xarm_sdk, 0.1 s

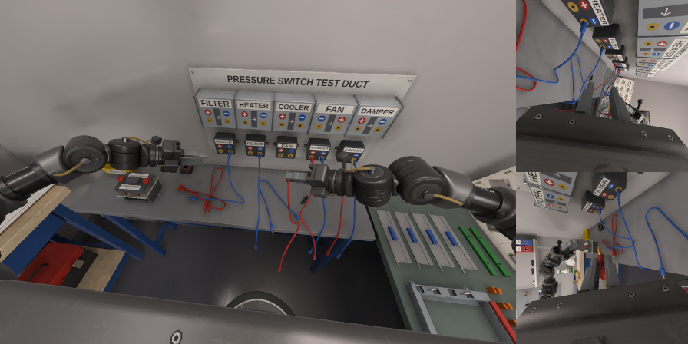R 470 -58 1127, 40 81 -44, 21 -55 -81, 12. L 533 245 1115, 43 -80 -42, 0 -47 88, 28. Base. Head 6 49. Camera 128 8 1532, 66 7 -75, 10 -100 0
right.set_servo_cartesian([469.9, -58.3, 1127.4, -118.4, -22.8, -14.3])
right.set_gripper_position(91)
left.set_servo_cartesian([532.9, 244.9, 1115.5, 115.5, -11.4, 22.7])
left.set_gripper_position(218)
base.move(0.0, 0.0, 0.0)
head.move(5.7, 48.7)

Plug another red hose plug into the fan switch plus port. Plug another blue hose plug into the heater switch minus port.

right.set_servo_cartesian([476.5, -56.9, 1053.8, -120.9, -17.3, -20.4])
right.set_gripper_position(0)
left.set_servo_cartesian([533.7, 245.4, 1115.1, 115.5, -11.4, 22.7])
base.move(-0.2, 0.0, 0.0)
